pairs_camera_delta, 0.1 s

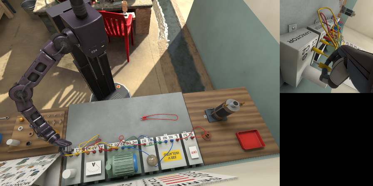R -429 377 816, 20 98 -9, 97 -19 13, 2, tips 15 27 91, 16 45 92, 6 38 52, -9 36 47, -18 35 43. Base. Camera 1026, 3 -45 -89

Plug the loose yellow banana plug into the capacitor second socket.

position x=+0 y=+0 z=+0 rotation rx=+0.1 ry=+0.0 rz=+0.0 grip=-2 thumb thumb_x=+2 thumb_y=+22 thumb_z=-15 index index_x=+7 index_y=-25 index_z=-27 middle middle_x=+0 middle_y=+0 middle_z=+0 ring ring_x=+0 ring_y=+0 ring_z=+0 little little_x=+0 little_y=-1 little_z=+0
